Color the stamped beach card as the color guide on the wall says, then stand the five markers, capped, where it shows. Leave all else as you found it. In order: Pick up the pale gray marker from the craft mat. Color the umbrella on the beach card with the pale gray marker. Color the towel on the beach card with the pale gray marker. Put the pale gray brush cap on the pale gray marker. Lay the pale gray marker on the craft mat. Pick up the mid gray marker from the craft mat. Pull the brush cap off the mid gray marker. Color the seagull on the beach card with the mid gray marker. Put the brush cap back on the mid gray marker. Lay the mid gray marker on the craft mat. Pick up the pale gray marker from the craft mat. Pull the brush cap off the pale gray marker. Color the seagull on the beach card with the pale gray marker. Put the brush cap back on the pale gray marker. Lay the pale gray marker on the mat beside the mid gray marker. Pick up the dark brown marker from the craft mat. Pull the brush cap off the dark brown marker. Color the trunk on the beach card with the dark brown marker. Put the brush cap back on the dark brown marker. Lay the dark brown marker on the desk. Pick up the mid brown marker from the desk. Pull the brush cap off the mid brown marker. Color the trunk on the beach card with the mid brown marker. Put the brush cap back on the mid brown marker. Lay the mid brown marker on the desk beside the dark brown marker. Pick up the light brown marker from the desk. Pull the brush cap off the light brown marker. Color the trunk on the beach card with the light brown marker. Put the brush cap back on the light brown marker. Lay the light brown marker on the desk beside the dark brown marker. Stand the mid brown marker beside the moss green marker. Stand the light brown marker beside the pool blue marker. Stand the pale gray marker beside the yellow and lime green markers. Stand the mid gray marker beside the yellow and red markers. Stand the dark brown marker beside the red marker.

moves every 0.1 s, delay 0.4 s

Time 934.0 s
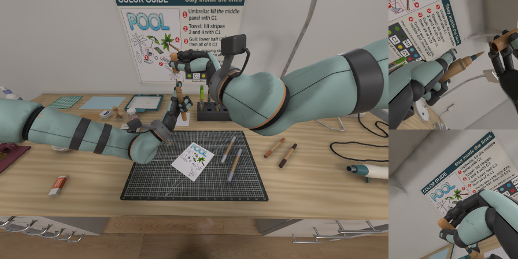C544 R490523326405503532532490594007t513528604i520548605m505547605e585496265 L503547326590457495498507400000t555420566i519461548m504462545e411525281 E500523

hold
L500499499
R500495499500501501500 L501504499
R500493500499502503500 L501509500499500499500
R499498503497505507500 L500514502495500496500
R498505506496509512500 L500517504489501492500
R497509508495513517500 L500514507483501487500
